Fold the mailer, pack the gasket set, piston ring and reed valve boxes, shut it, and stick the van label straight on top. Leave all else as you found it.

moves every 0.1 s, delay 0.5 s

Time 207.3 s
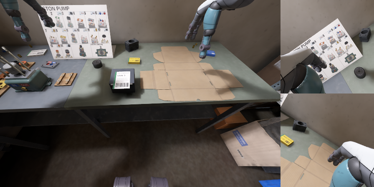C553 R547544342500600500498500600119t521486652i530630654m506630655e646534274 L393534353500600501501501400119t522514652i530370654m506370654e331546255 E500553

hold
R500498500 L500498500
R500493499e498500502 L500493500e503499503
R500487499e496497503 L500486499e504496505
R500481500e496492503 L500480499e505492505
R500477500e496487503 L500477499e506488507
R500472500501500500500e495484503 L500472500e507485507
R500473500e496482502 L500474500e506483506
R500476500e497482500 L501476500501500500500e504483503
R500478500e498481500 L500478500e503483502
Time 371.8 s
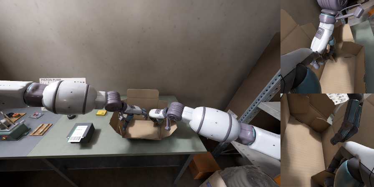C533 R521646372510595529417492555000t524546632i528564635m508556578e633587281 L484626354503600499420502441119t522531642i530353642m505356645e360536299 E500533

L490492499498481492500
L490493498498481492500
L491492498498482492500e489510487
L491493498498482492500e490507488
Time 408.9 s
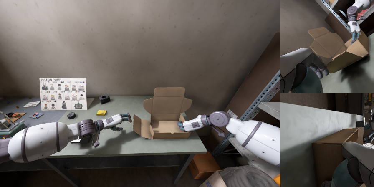C533 R573647366494567574406522474005t520543652i530573653m506565656e654587239 L468642361545578543428561465069t522487653i529398655m506397654e340580264 E500533

L540488499507510490500
L540495501507512493500
L538502504507515497500i501499499
L534503506507517501500
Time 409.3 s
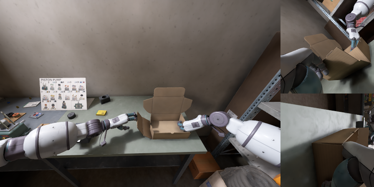C533 R573647366494567574406522474005t520543652i530573653m506565656e654587239 L482637362556570544433569474069t521487653i529398655m506397654e346588270 E500533

L530503508506519504500i501499500
L528501507506519505500
L525500507507517506500
L517501504505511505500
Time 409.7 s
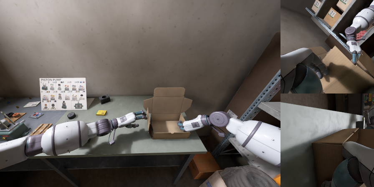C533 R573647366495567574406522474005t520543652i530573653m506565656e654587240 L498633361569559541439578491069t521487653i529398655m506397654e355589282 E500533

Li500499500
hold
hold
L507501501503502503500t500496500i500504500m500503500
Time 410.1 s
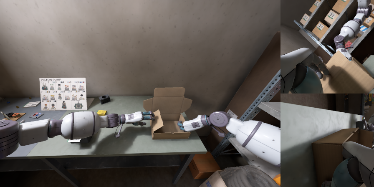C533 R573647366495566575406522474005t520543652i530573653m506565656e654587239 L510634363576558528437576515069t521487653i530397654m506397654e368577300 E500533

L513502502505503506500t500494500i500505500m500505500
L514503503506501508500i500505500m500505500
L509504504506498510500t500495500i500505500m500505500
L504504503506496511500t500501500i501500500m500505500
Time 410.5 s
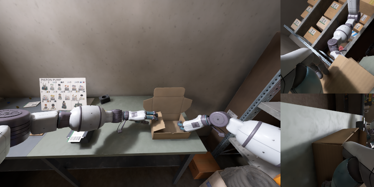C533 R573647366495566575406522474005t520543652i530573653m506565656e654587239 L513634364576560525435573522070t521487653i530396654m506397654e370574302 E500533

L503504503507495511500i500499500m500505500
L503506503508494512500m500505500
L503506503510493513500m500505500
L502504502511492513500m500505500
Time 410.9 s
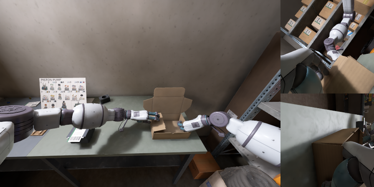C533 R573647366494566575406522474005t520543652i530573653m506565656e654587239 L517635364572564527431567527061t522482653i529399654m506402654e373570306 E500533

L500505500512491512500m500505500
L499504499513490511500i500501500m500505500
L500505499514489511500i500501500m500505500
L499505499515490510500m500505500
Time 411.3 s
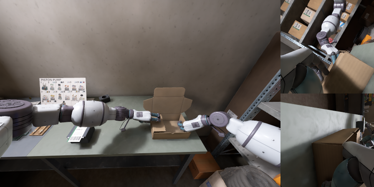C533 R573647366495566575406522474005t520543652i530572653m506565656e654587239 L518637366559571539419552528060t522483653i530398654m506408654e374565307 E500533

L498506499515490509500t500499500m500499500
L497504500514490508500t500493500i500504500m500501499
L497503501512490507500t500492500i500505500
L495504502508493504500
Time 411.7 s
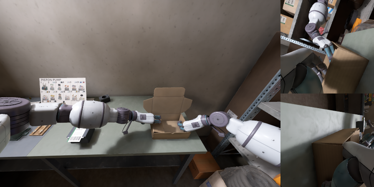C533 R573647367495566575406522474005t520543652i530572653m506565656e654587240 L517638366542570558409534524058t522483653i529397654m506414654e372566306 E500533

L493507502503497501500t500496500i500506500m500502500
Lt500497500i500507500m500503500
L496503502t500497500
Lt500495499i500507499m500505499
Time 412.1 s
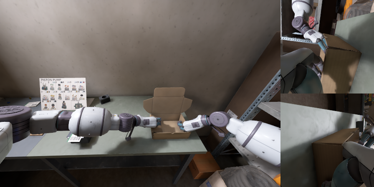C533 R573647367495566575406522474005t520543652i530572653m506565656e654587239 L515639367524561575403518516053t522480653i529397654m506415654e373575304 E500533

Lt500494499i500508500m500506499
L499502501t500494499i500508500m500507499
Lt500494500i500508500m500507499
Lt500494499i500509499m501507498
